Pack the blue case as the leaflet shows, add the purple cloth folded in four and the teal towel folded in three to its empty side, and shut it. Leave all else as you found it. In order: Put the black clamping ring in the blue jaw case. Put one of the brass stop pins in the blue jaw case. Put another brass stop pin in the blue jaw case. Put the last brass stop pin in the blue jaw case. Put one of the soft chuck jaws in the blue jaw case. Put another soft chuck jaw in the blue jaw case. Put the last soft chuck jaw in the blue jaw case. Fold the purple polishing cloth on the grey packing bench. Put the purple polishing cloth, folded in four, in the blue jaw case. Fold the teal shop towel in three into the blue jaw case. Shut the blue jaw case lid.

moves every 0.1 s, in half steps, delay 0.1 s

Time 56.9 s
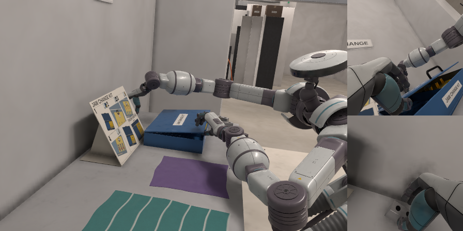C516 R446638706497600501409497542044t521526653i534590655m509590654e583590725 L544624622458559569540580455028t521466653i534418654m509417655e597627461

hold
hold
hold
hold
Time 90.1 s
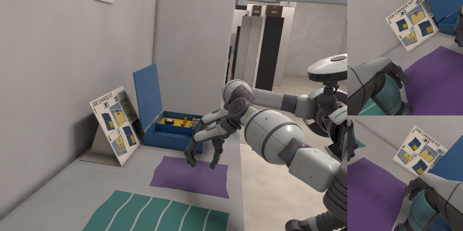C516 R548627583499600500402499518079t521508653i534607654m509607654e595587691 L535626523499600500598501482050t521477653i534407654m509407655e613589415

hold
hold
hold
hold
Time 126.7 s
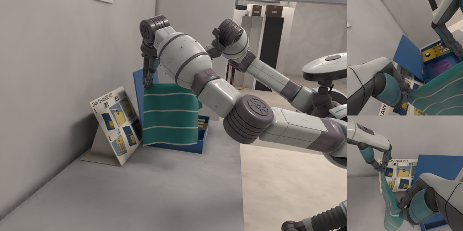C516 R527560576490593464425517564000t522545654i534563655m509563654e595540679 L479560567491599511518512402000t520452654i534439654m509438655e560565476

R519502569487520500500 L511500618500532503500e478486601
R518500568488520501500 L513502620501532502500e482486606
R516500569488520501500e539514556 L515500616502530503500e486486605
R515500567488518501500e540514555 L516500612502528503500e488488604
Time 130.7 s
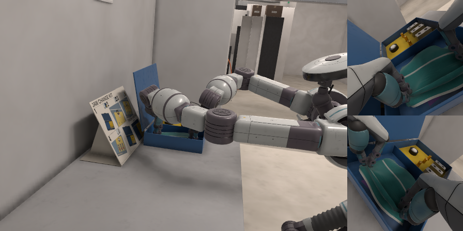C516 R538643630497598482480517596000t522545654i534563655m509563654e607569707 L488643638499600493482493402000t519452654i534440654m509438655e551590531

hold
hold
Rt501515495i498493497m499495497 L500500500t503484495i498505498m499506497
R500502500t500502498i500506501m500508500 L500502500t503494497i500496500m500498498
R500502500498500501500t500483500i501523502m500521501 Lt502508499i501486501m500486499
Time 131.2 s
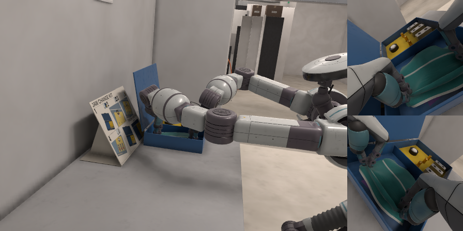C516 R538643630497598482480517596000t522545654i534563655m509563654e607569707 L488643638499600493482493402000t519452654i534440654m509437655e551590531

R500500500t500473500i500527500m500527501 L499500498t502514500i502479501m500483500
R499484493500498503500i500526499m500520500 L498486491t502516500i500480499m499482501
R499466486500496503500i498519497m500515499 L499466486502500499500t500510500i499488499m500491500
R499436493497490505500i498512498 L499436488506500501500t500503500
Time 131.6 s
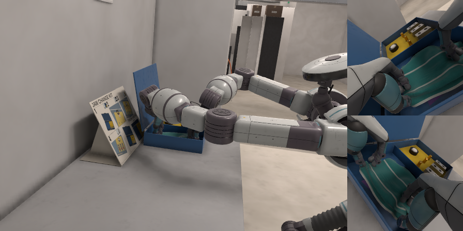C516 R538643629497598481480518596044t522524654i535588655m509588655e607569707 L488643638499600493482493402021t521463653i535422655m509421655e551590531

R499418511495482509500t500499500i499503500m500505500e539466528 L501414494510500503500e497462480
R493418549497474510500i500499501e561470546 L501402502510490503500e499454473
R486434580502470509500e574482556 L502404506510476503500e498450466
R479452600505468506500e581496561 L499410508508466504500e500450462
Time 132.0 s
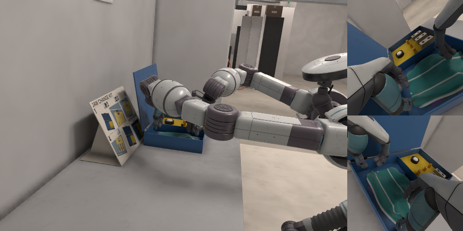C516 R537628631494598479468518593058t522519653i533598655m509596654e614564711 L488627637497600498484498401028t521466653i533417654m509417654e551583526

R474464607508466507500e583504557 L497412505508462504500e505446458
R474466609509466508500e583508554 L497412505509462505500e504444463
R475466611509466508500e582512550 L497410502509462505500e508440465
R477464610509466508500e579516545 L499412506509462505500e515436473
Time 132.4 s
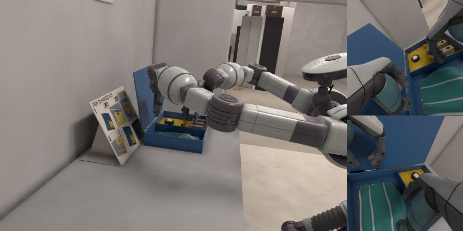C516 R532620653494598482446512583057t522519653i533597655m509596654e630564723 L487609638494600503510503401028t521466653i533417654m509417654e551572518

R477464610509466508500e572516537 L498410507509460505500
R477464610507468509500e573514534 L498412507508460504500
R474464609507468509500e566514529 L498410507508460504500
R477466610509466508500e560514524 L497412505508460504500
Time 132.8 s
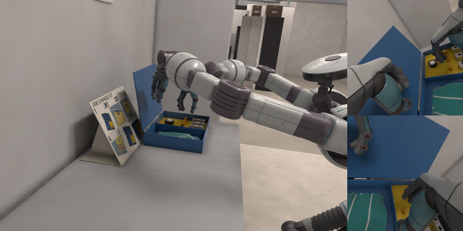C516 R527612675493599487428504569057t522519653i533597655m509596654e645566730 L486591640490599507536510407028t521466653i533417654m509417654e554558514

R476468608509466508500e552518520 L498412507508462507500
R474466609509468508500e546514517 L498412507508462507500
R474464609508468507500e535514513 L496412508508460507500
R477462610509466508500e530506509 L493414508507460505500
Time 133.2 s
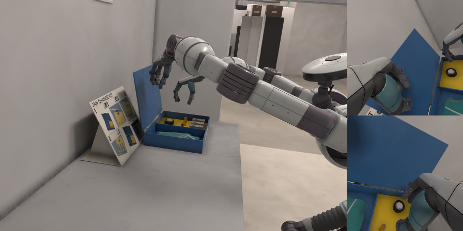C516 R522606697492599491413497550057t522519653i533597655m509596654e655569734 L485573641484598509560516421028t521466653i533417654m509417654e559544515

R477466610507466509500 L489420511507462505500
R477466610509466508500 L478434514507462505500
R476466608509468508500 L465448520508460507500e515476554
R474466609509468508500 L449466522508460507500e505500568
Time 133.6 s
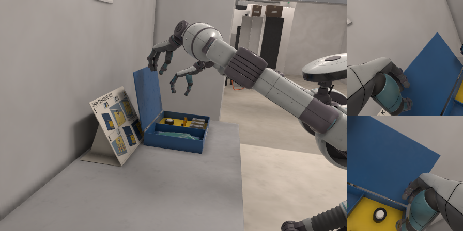C516 R518598719489599494404491528057t522519653i533597655m509596654e659571736 L483556643479597509578522441028t521466653i533417654m509417654e564532521

R474468609509468508500 L437480527508460507500e504508583
R476470603509468508500 L426496532507460505500e512510603
R480468594509470508500 L423500535507462505500
R487476574508478507500 L437502529505470506500
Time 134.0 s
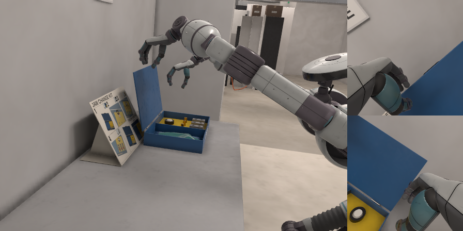C516 R513592741485599497401485505057t522519653i533597655m509596654e655570735 L471551648474596508590527467028t521466653i533417654m509417654e566533538

R490486549505486503500 L455502520504478505500e510532574
R494492522504492502500 L476502509e504524540
L490504500500496503500e498514514
hold
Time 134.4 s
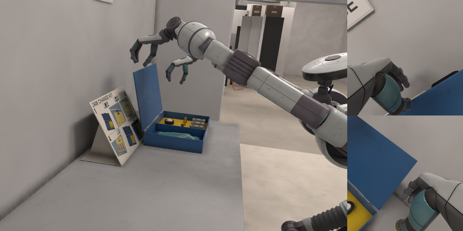C516 R510588753483598498402483492057t522519653i533597655m509596654e650570733 L461551652471596506594529483028t521466653i533417654m509417654e568538554

hold
L501500502
hold
hold
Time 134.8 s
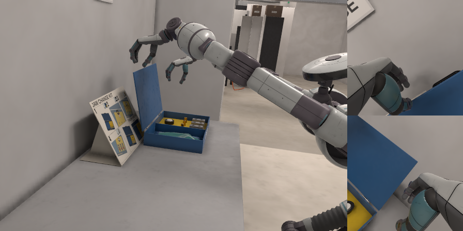C516 R510588752483598499402483492057t522519653i533597655m509596654e650570733 L461551652470595505594531483028t521466653i533417654m509417654e568538554

R500500500 L498500501
hold
hold
hold
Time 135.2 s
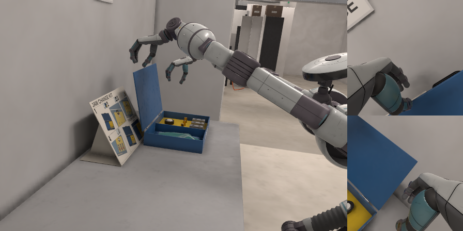C516 R510588752483598499402483492057t522519653i533597655m509596654e650570733 L461551652470595505594531483028t521466653i533417654m509417654e568538554

L500520500e490514490
L500540497e480528478
L501558494e474534467
L502560493e479526463
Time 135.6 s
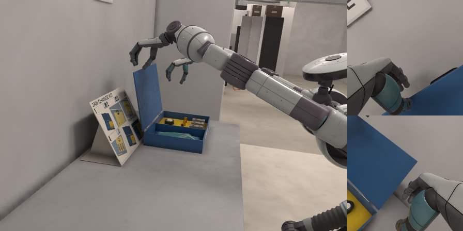C516 R511588753483598499402483492057t522519653i533597655m509596654e650570733 L461556652470595505593531483028t521466653i533417654m509417654e566541552

L517550492501500502500
R501500502 L535536490
L554512488501500504500
L569496487502500503500
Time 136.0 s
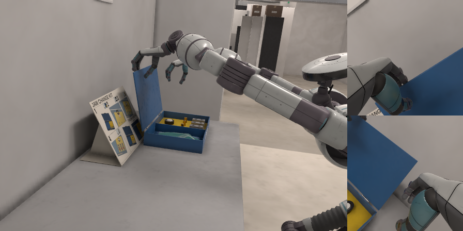C516 R510588753483598499402483492057t522519653i533597655m509596654e650570733 L465565650468595506593532483029t521466653i533417655m509417654e562544543

L585492482509502505500i500501500e497476421
L597496477518504504500m499501501e496480404
L605504471524506504500e494492392
L609512470525510506500m500501500e493506394
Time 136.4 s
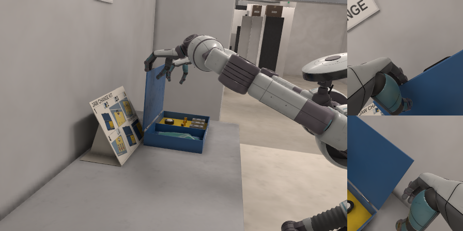C516 R510588753483598499402483492057t522519653i533597655m509596654e650571733 L482564647464592515591538485029t521466653i533417655m509417655e561540528

L611526474525512509500e493520397
L610536475526516510500e493530404
L607550477524518511500e491546411
L601558477522518516500e490556419
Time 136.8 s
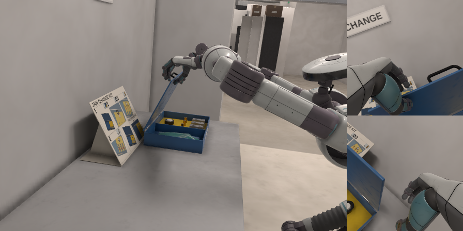C516 R510588753483598499402483492057t522519653i533597655m509596654e650570733 L505569643459584534586549484029t521467654i533418655m509418654e559543507

L594570480519520518500e490562432
L586576480518524519500e489576435
L580586483516526520500t500497499e489588440
L574590485514528522500e489596447
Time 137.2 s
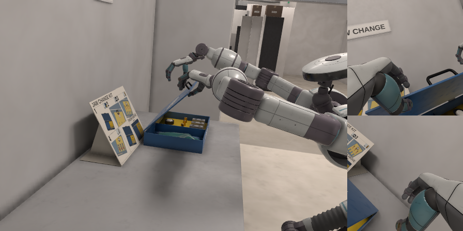C516 R511588753483598499402483492057t522519653i533597655m509596654e650570733 L524582639454573551576562480030t521468654i533418655m509418654e557555492

L567596488510530523500e495598451
L558600490507530525500t500496499e497606451
L548596493506528523500e502600463
L539592495502526522500t500495499e504590463
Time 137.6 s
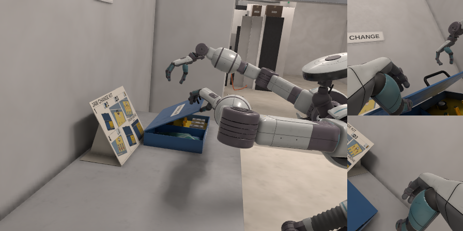C516 R510588753483598499402483492057t522519653i533597655m509596654e650570733 L537600637454561565559575471030t521468653i533418655m509418654e556575482

L526584497495524517500e507566474
L520576500493522513500e507544474
L513570500489518511500t501495500
L510566503487512510500
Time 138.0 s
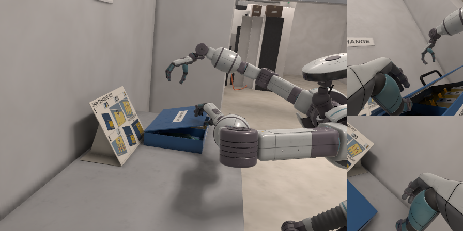C516 R510588753483598499402483492057t522519653i533597655m509596654e650570733 L544616637458558570545580461028t521467653i533418655m509418654e557589476

L510550503491508507500t500496500e500516500
L513534500494504505500
L514518499
L517510499
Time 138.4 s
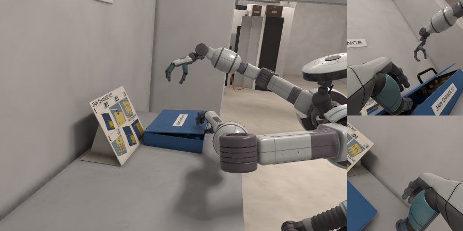C516 R510588753483598499402483492057t522519653i533597655m509596654e650570733 L547626636458559569539580455027t522466653i533418655m509418654e558593476

L516506498t499497499
L515504496
L512504496
L510504497t500497499
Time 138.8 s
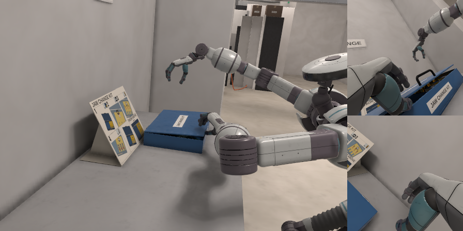C516 R510588753483598499402483492057t522519653i533597655m509596654e650570733 L550627636458559569539580455027t521466653i533418655m509418654e558595476

L512504499
L512504499e500498503
L516504498t500499500e498496501
L516502498
